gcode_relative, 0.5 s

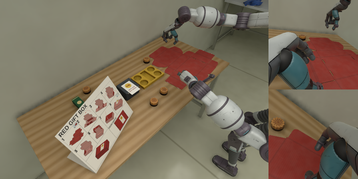R 836 24 930, -20 -2 -98, 98 5 -20, 38, tips 22 17 146, 23 97 143, 8 54 93. L 485 250 901, 15 -70 -70, -98 -4 -17, 67, tips 22 -15 153, 30 -102 155, 6 -103 154. Base. Camera 104 1079 1697, 52 -45 -72, -68 -73 -4

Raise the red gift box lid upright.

T1 G91 G1 X28.8 Y-5.1 Z-13.8 A-0.1 B2.6 C1.0 S26.8
T1 M100 (thumb) 2.0 8.8 -10.3
T1 M100 (index) 1.3 -6.3 -6.2
T2 G91 G1 X56.0 Y-95.7 Z-13.2 A-9.2 B-2.7 C-0.1 S55.3
T2 M100 (thumb) -0.1 -7.0 0.1
T2 M100 (index) 0.0 6.3 -0.2
T2 M100 (middle) -0.2 5.4 0.1
